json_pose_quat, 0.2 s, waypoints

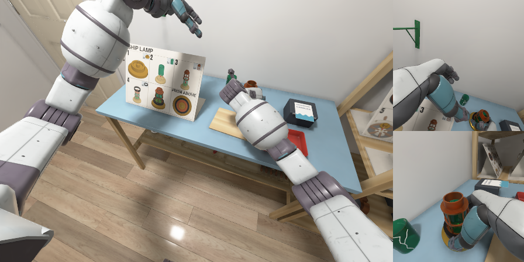R 913 -60 43, 61 11 -78, 25 -97 6, 81, tips 22 7 153, 35 108 155, 10 109 154. L 846 205 376, 24 -73 -64, -95 -31 0, 95, tips 21 0 153, 29 -115 155, 6 -115 155. Base. Camera 214 22 569, 60 17 -78, 28 -96 0
{"right": {"position": [0.913, -0.060, 0.043], "rotation": [0.015, -0.935, -0.129, -0.331], "gripper": 0.081, "thumb": [0.022, 0.007, 0.153], "index": [0.035, 0.108, 0.155], "middle": [0.010, 0.109, 0.154]}, "left": {"position": [0.846, 0.205, 0.376], "rotation": [0.249, 0.733, -0.532, 0.343], "gripper": 0.095, "thumb": [0.021, 0.000, 0.153], "index": [0.029, -0.115, 0.155], "middle": [0.006, -0.115, 0.155]}, "base": [0.000, 0.000, 0.000]}

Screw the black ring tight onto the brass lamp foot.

{"right": {"position": [0.912, -0.062, 0.040], "rotation": [0.011, -0.938, -0.115, -0.327], "gripper": 0.066, "thumb": [0.023, 0.032, 0.151], "index": [0.032, 0.097, 0.155], "middle": [0.009, 0.097, 0.153]}, "left": {"position": [0.846, 0.204, 0.376], "thumb": [0.022, -0.001, 0.154], "index": [0.030, -0.115, 0.155], "middle": [0.006, -0.114, 0.155]}}
